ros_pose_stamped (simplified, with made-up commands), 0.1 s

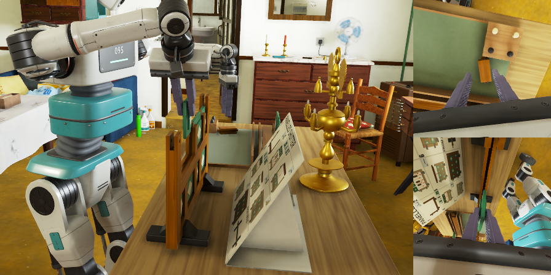R 491 -243 305, -12 52 -85, -97 -23 0, 17. L 322 556 109, 0 -1 -100, -56 83 -1, 52. Base. Camera 914 -1184 546, -35 89 -29, 93 37 3
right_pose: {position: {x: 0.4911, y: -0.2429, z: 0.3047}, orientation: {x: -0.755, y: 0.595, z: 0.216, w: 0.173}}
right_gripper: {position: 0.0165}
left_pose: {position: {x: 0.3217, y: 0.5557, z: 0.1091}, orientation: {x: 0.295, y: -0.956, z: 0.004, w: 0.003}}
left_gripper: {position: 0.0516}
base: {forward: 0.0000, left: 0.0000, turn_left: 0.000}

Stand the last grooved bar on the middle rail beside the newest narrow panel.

right_pose: {position: {x: 0.4900, y: -0.2389, z: 0.2648}, orientation: {x: -0.754, y: 0.596, z: 0.215, w: 0.172}}
right_gripper: {position: 0.0005}
left_pose: {position: {x: 0.3182, y: 0.5617, z: 0.0931}, orientation: {x: 0.286, y: -0.958, z: -0.001, w: -0.001}}
base: {forward: 0.0000, left: 0.0001, turn_left: 0.000}
